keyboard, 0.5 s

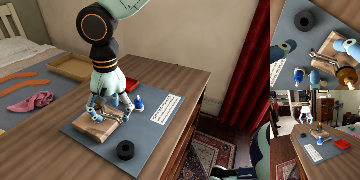R -79 330 352, 0 100 0, -84 0 54, 68, tips 0 -42 146, 36 21 146, -36 21 147. Base. Camera 487, -2 58 81, 100 4 0

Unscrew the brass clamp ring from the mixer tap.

> a64 r19 w78 e58
